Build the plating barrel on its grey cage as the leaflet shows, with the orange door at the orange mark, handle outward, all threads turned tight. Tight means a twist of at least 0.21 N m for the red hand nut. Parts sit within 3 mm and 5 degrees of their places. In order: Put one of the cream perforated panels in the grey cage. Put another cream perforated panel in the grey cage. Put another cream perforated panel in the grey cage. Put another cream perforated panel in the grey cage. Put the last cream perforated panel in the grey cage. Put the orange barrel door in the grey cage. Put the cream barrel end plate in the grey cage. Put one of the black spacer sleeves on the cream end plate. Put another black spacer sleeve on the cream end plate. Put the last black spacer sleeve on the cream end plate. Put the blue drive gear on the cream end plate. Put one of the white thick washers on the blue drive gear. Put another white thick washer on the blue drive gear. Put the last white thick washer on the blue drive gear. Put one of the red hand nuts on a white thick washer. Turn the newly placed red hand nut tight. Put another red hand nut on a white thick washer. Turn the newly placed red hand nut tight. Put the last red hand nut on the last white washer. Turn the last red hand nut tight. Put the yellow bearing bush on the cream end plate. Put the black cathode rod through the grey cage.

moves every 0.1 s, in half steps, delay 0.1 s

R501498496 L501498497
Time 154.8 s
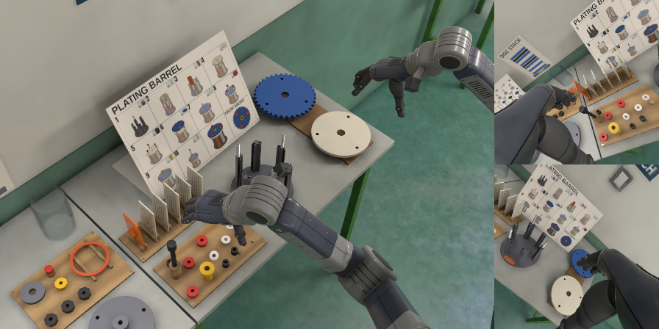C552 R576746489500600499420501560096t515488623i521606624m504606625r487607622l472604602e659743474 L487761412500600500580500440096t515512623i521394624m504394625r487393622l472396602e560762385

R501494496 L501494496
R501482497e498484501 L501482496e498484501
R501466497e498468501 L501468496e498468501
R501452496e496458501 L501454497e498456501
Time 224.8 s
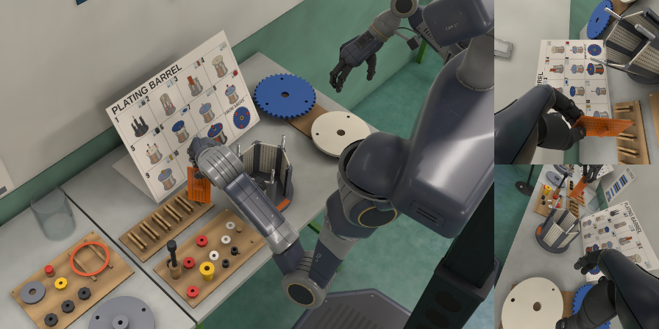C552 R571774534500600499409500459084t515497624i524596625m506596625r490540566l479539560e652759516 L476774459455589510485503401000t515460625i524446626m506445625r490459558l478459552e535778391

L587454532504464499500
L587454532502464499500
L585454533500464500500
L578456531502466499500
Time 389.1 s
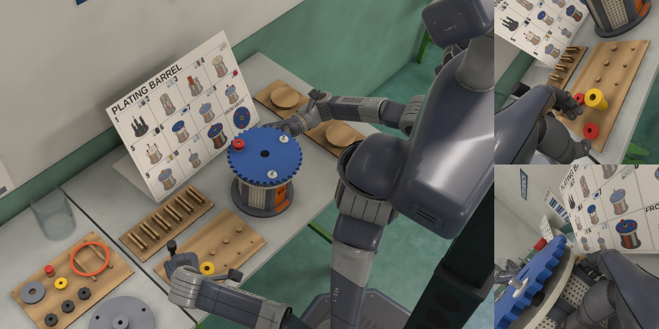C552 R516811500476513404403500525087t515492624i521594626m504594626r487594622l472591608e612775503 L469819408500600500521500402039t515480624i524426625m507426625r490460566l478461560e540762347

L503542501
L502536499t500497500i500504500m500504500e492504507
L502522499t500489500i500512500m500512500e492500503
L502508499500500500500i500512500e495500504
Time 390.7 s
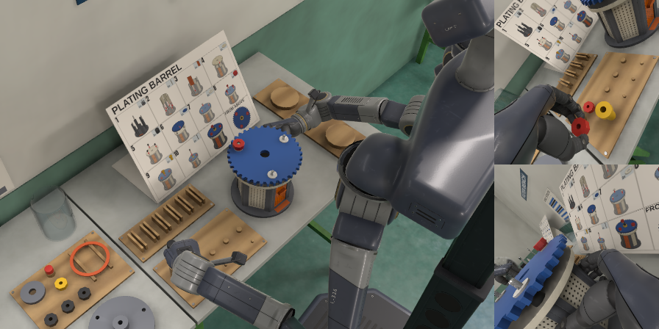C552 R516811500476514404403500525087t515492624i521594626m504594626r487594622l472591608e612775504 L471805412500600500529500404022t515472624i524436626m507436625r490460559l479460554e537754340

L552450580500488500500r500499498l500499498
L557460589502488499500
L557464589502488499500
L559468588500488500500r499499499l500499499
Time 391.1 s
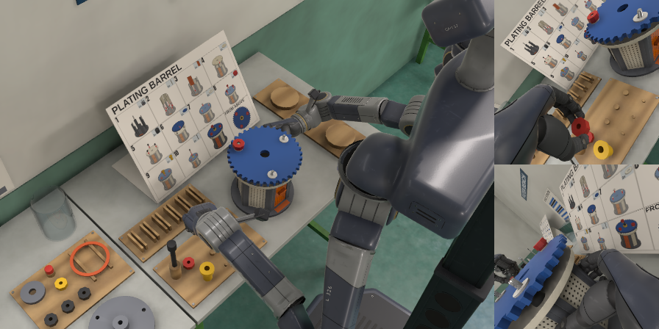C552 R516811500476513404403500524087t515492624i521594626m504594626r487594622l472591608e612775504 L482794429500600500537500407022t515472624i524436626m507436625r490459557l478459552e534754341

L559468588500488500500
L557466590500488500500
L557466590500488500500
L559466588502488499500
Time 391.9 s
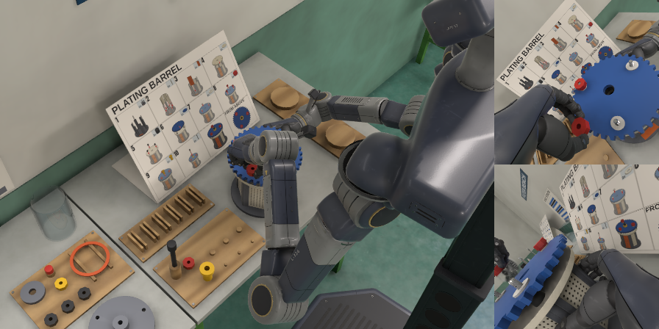C552 R516811500476513404403500525087t515492624i521594626m504594626r487594622l472591608e612775503 L506780468500600500553500415022t515472624i524436626m507436625r490458556l478458551e517768375

L558466586501490502500e443470626
L561466589503488501500e466470633
L562470591502488499500e482466630
L554498581502488499500e503478604
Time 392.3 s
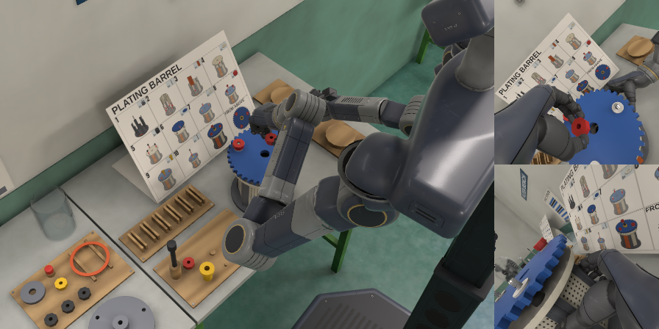C552 R516811500476513404403500524087t515492624i521594626m504594626r487594622l472591608e612775503 L517773487500600500560500420022t515472624i524436626m507436625r490458556l478458551e503761401

L547530565500488500500e519494570
L529546537500490500500e521508531
L513544513e515514499
L504528501503498501500
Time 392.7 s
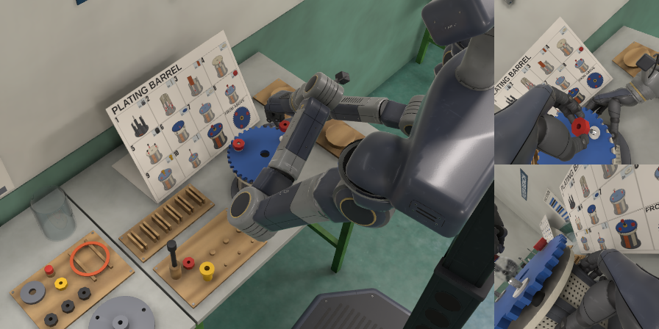C552 R516811500476513404403500524087t515492624i521594626m504594626r488594622l472591608e612775503 L525780499500600499567499426022t515472624i524436626m507436625r490458556l478458551e506759418

L501510497
hold
hold
L501504496503500497500
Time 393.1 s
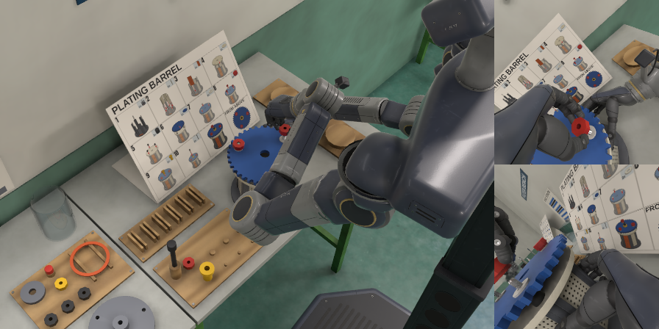C552 R516811500476513404403500524087t515492624i521594626m504594626r488594622l472591608e612776503 L525782499499600500567500426022t515472624i524436626m507436625r490458556l478458551e507760416

L502510493505500496500
L503512495
L501510497
L501508497
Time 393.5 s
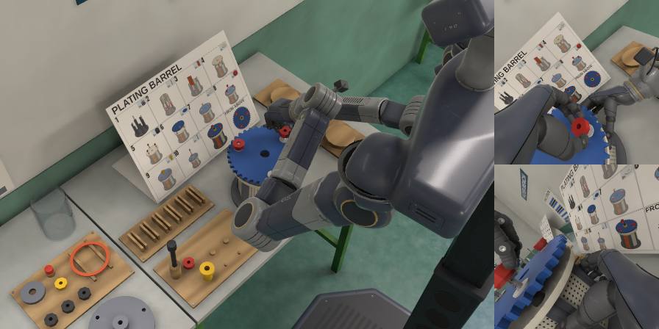C552 R516811500476513404403500525087t515492624i521594626m504594626r488594622l472591608e612776503 L525784499501600502567501426022t515472624i524436626m507436625r490458556l478458551e508762414

L501508497
hold
hold
L502498499
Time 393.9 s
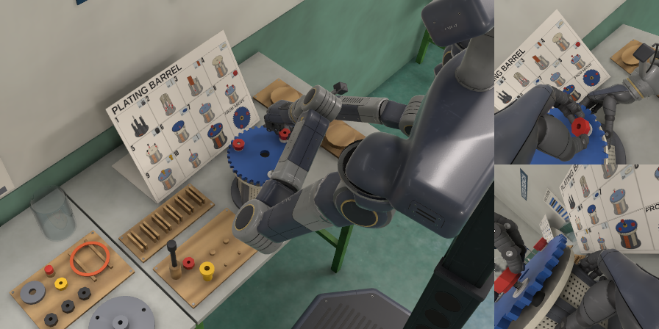C552 R516811500476513404403500524087t515492624i521594626m504594626r488594622l472591608e612776503 L525786499501600502567501426022t515472624i524436626m507436625r490458556l478458551e508763413

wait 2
L502502499
L502506499499508503500t503474491i498515495m499511496r500499499
L502506499499544503500t503478493i498513496m499509497e479492469
L502502499498580501500t502481494i498512496m499508497
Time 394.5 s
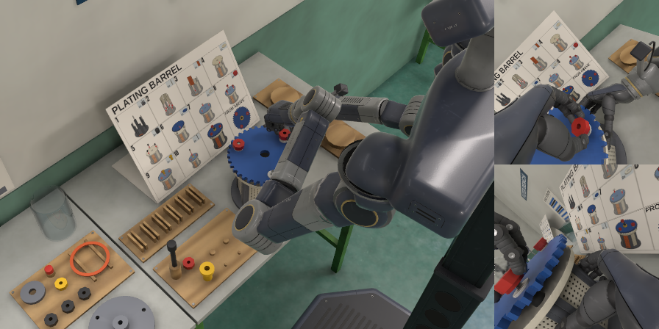C552 R516811500476513404403500524087t515492624i521594626m504594626r488594622l472591608e612776503 L525787499500600501562501422022t515472624i524436626m506436625r490458556l478458551e508763412

L501500497500594500500t502483495i499511497m500507498r500499500
L501500497499598498500t502484496i499510497m500506498e451460459
L501500497499598498500t501485496
L501500497500598500500m500506498
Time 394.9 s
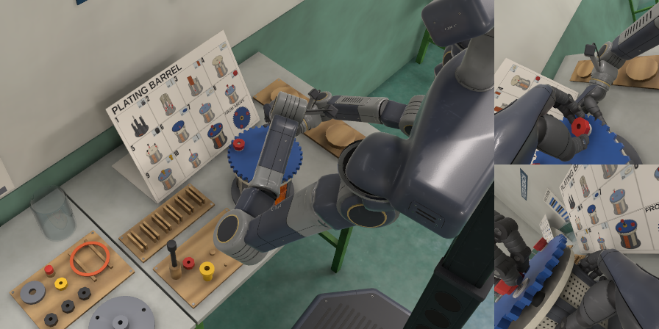C552 R516811500476513404403500524087t515492624i521594626m504594626r488594622l472591608e612775503 L525787499501600500505500400022t515473624i524435626m506436625r490457556l478458551e499757403

L501500497500598500500
L501500497499598498500
L501500497499598498500t501484496i498511497
L501500497500600500500t501483495m500507497
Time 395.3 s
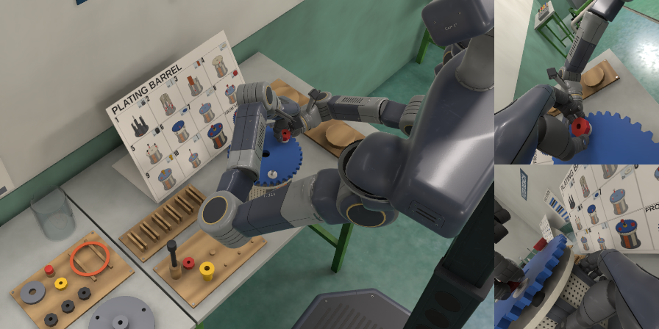C552 R516811500476513404403500524087t515492624i521594626m504594626r488594622l472591608e612775503 L525787499500600499430500428022t515473624i524435626m506436625r490457556l478458551e491747406

L501500497500600500500
L501500497500600500500e514458594
L501500497500600500500
L501500497500598500500t501482495i499512496
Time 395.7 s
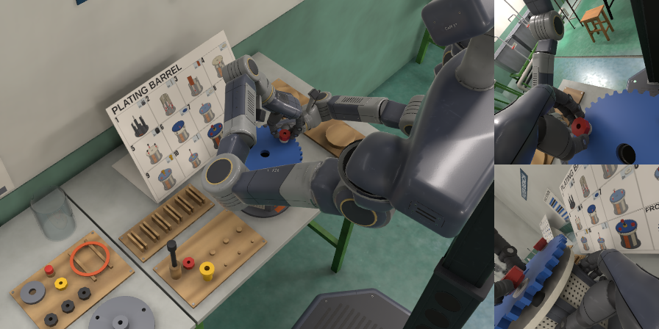C552 R516811500476513404403500524087t515492624i521594626m504594626r488594622l472591608e612775503 L525787499500600500400500495022t515472624i524435626m506436625r490457556l478458551e492739423

L501500497500598500500e542452594
L501500497500598500500
L501500497501598502500
L501498497501594502500t501486496i498509497m500505498
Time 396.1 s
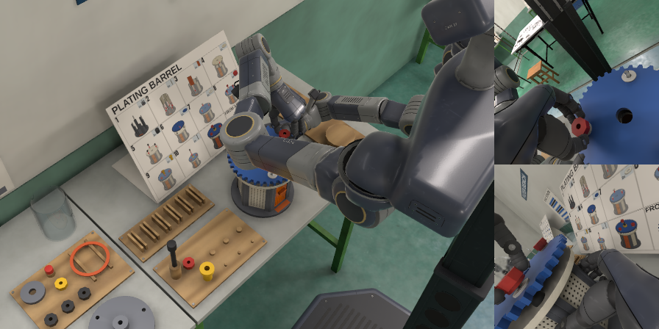C552 R516811500476513404403500524087t515492624i521594626m504594626r488594622l472591608e612775503 L525787499501600500423500564022t515473624i524435626m506436625r490457556l478458551e501730443

L501498497500564500500t500495499i499503499m500502499
L501498497500530500500t500501500i500499500m500499500
Lt500502500i500498500m500498500
Lt500503500i500497500m500497500
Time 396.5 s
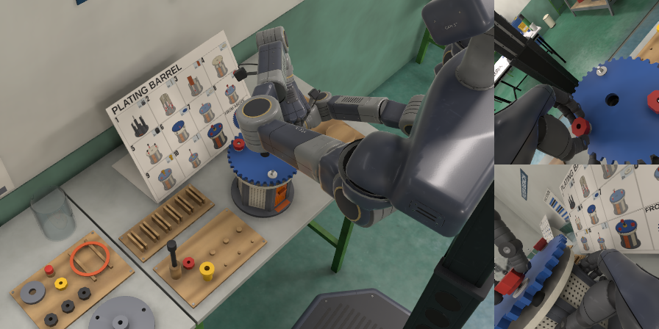C552 R516811500476513404403500524087t515492624i521594626m504594626r488594622l472591608e612775503 L525787499500600500453500588024t515473624i524434626m506435625r490457556l478458551e508726451

L501500497t500504500i500496500m500496500
Lt500504500i500495500m500495500r500502504l501502503
Lt500502500i500497500r500501503l500501503
Lr500502507l500501504
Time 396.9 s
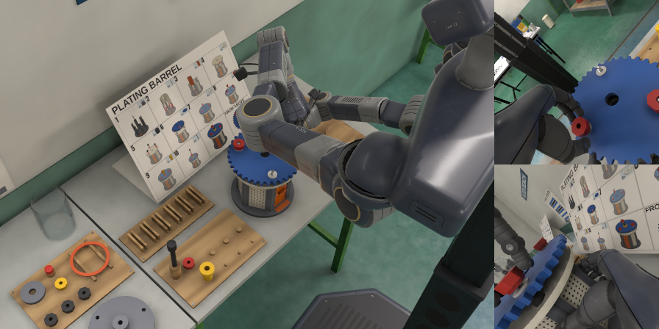C552 R516811500476513404403500524087t515492624i521594626m504594626r488594622l472591608e612775503 L525787499500600500454500589034t515478624i524429626m506430625r490458558l478459552e508726452

L501498496500468500500r500500504l500501502e485504486
L501498496500424500500r500501503l501503504
L499500496500400500500r500500502l501501504e448530437
L499500496502394499500r500500502
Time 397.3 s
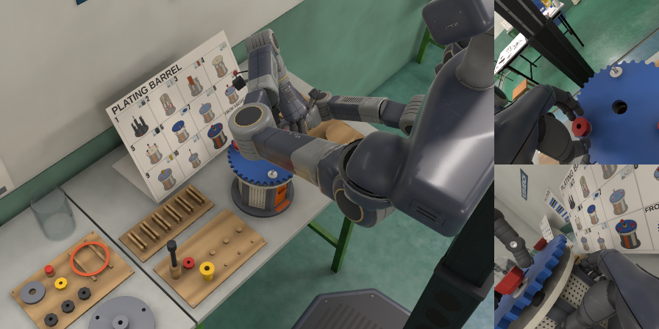C552 R516811500476513404403500524087t515492624i521594626m504594626r488594622l472591608e612775503 L525787499500600500425500566035t515478624i524428626m506429625r490459563l478461557e504728447

L501498496502392499500r500500502l500500502e446542406
L501496497502390499500r500500502l500500501
L501498497500390500500
L501498497502392499500r500501501e479544399
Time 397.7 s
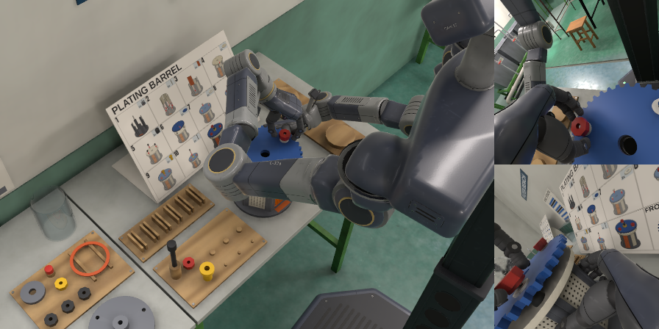C552 R516811500476513404403500524087t515492624i521594626m504594626r488594622l472591608e612776503 L525787499499600500400499491035t515478624i524428626m506429625r490459565l478461559e493737428

L503498497502394499500
L503498497502396499500
L503498497502400499500
L501498497500404500500
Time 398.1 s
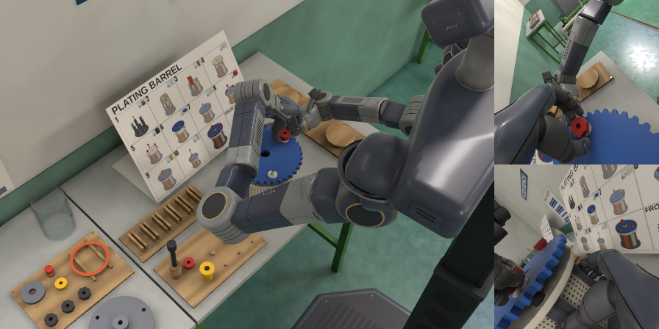C552 R516811500476513404403500524087t515492624i521594626m504594626r488594622l472591608e612776503 L525787499499600500437499423035t515478624i524428626m506429625r490460566l478461559e491746408

L502498499500406500500
L502498499502404499500
L502500499500400500500e538540519
L502500499500396500500
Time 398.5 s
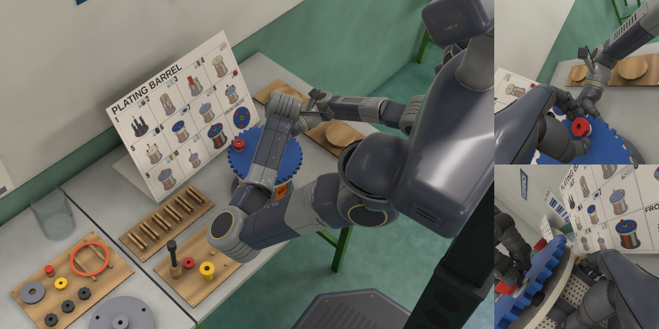C552 R516811500476513404403500524087t515492624i521594626m504594626r488594622l472591608e612776503 L525787499500600500504500400035t515478624i524428626m506429625r490460566l478461559e496753402

L502500499498394501500e547528565
L502500499498392501500
L499500498499400503500t500496500i500506500m500505500
Rr499495501 L501502496499434503500e528500560
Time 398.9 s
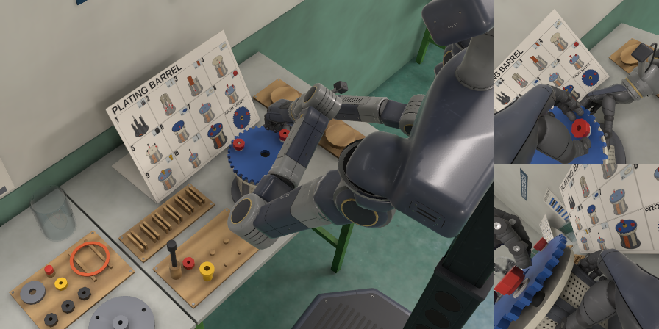C552 R516811500476513404403500524087t515492624i521594626m504594626r488594622l472591608e612775504 L526786500501600501574500432035t515478624i524428626m506429625r490460566l478461559e506760414

L501502496497470503500t500496500i500506500m500505500
L499500496498496501500t500496500i499505500m500505500
L501500497498518501500t500501500i499502500m501500500
L501500496498554501500t501489497i499506498m500505498r500500499l500500499
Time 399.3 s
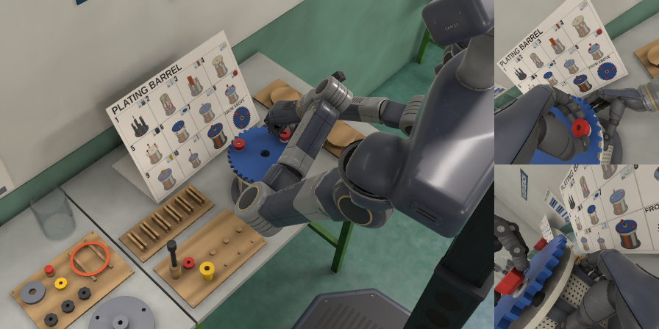C552 R516811500476513404403500524087t515492624i521594626m504594626r487594622l472591608e612776503 L525786500500600501585500447025t515475624i524435626m506434626r490460566l478461559e509760422

L501500496498586501500t501478493i499511496m500509495r500500497l501500497e460494429
Rr501496500 L501500496500600500500t501473490i498513495m499512494
L501500496500604500500m499512495r500500497l501499497e451472430
L501498496500604500500t501473490i498514495m499513495r500500497l501499497
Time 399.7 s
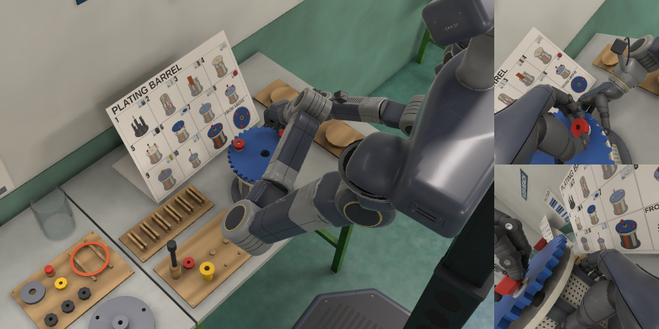C552 R516811500476513404403500525087t515492624i521594626m504594626r487594622l472591608e612775503 L526787499500600499537500407021t517472623i524437625m506435624r490460563l479461557e503759410

L499498496501602497500
L499498498501598497500t500474491r500500497l500500498
L499498498502596499500t500476492i498513496m501512496r500499497l500500498
L499498498500596500500t499478493i498512496m501511496l500500498
